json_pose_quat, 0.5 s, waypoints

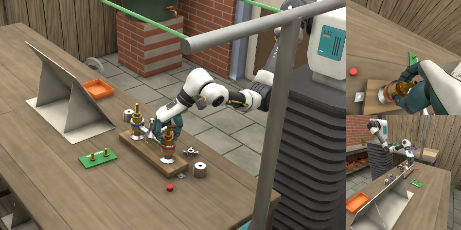R 586 -263 119, -1 0 -100, 82 -57 -1, 28, tips 15 24 124, 24 68 125, 8 67 125, -10 42 56, -22 41 51. Base. Camera 1471 618 949, -62 -60 -51, -71 71 2
{"arm": {"position": [0.586, -0.263, 0.119], "rotation": [0.002, -0.887, -0.463, 0.002], "gripper": 0.028, "thumb": [0.015, 0.024, 0.124], "index": [0.024, 0.068, 0.125], "middle": [0.008, 0.067, 0.125], "ring": [-0.010, 0.042, 0.056], "little": [-0.022, 0.041, 0.051]}, "base": [0.000, 0.000, 0.000]}

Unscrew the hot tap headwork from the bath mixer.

{"arm": {"position": [0.588, -0.261, 0.119], "rotation": [-0.001, -0.814, -0.581, 0.001], "gripper": 0.013, "thumb": [0.020, 0.067, 0.105], "index": [0.021, 0.044, 0.117], "middle": [0.006, 0.046, 0.116], "ring": [-0.011, 0.044, 0.055], "little": [-0.021, 0.041, 0.051]}, "base": [0.000, 0.001, 0.000]}
